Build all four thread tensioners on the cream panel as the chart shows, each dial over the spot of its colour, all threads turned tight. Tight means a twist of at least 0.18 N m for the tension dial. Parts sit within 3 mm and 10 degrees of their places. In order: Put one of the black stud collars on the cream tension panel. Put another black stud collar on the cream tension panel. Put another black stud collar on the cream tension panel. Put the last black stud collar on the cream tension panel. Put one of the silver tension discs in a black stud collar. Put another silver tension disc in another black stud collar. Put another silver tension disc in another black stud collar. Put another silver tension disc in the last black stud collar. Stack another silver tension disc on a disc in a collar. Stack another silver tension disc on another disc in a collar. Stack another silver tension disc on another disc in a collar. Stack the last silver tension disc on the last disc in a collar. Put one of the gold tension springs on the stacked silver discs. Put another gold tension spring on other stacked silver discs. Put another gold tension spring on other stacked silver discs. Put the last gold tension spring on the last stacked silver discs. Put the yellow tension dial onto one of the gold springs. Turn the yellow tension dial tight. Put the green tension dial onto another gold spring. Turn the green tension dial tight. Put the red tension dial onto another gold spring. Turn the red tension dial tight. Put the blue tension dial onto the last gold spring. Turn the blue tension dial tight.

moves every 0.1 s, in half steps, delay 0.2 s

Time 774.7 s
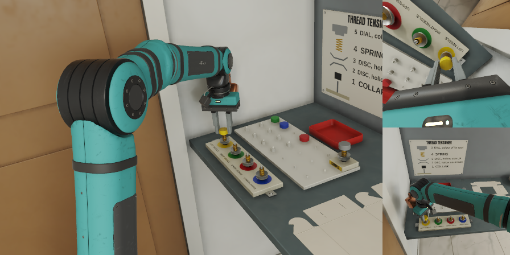C526 R509639516500600500407500538029

R499498498500652500500
R500498497500652500500
R499498497500652500500
R499498498502652500500
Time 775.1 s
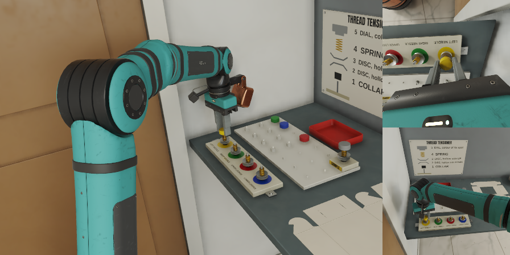C526 R509639516500600500457500590029

R500498498502652500500
R500498498502654500500
R499498498500654500500
R499498498500654500500
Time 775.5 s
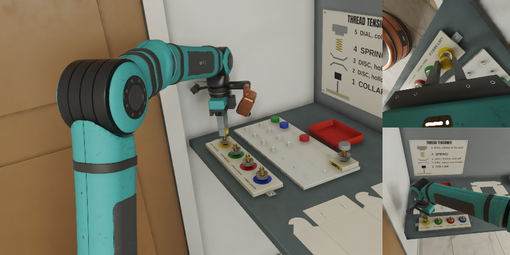C526 R509639516500600500538500592029

R499498499500650500500
R498498499500634500500
R500498500500612500500
R500498500500574500500
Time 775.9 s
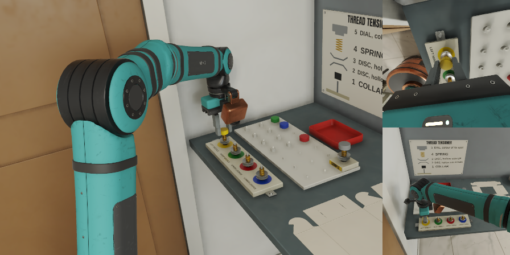C526 R509639516500600500597500523029

R500498498500540500500
hold
hold
hold
